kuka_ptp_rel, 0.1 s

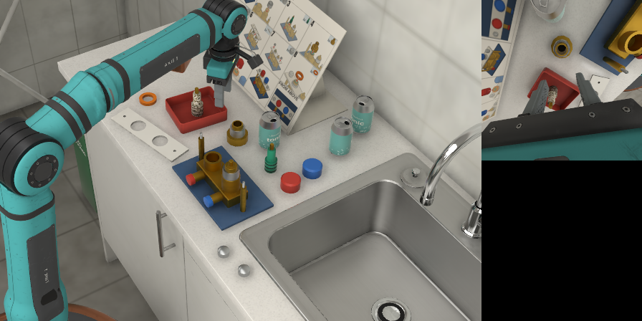R joints -39 1 90 1 88 -115, 534 384 129, -1 1 -100, -44 -90 0, 50. Camera 318 -1035 1335, 13 70 -71, 99 -17 2

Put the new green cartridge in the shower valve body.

PTP_REL {A1 2.55, A2 0.04, A3 -0.11, A4 0.10, A5 0.05, A6 -5.38}
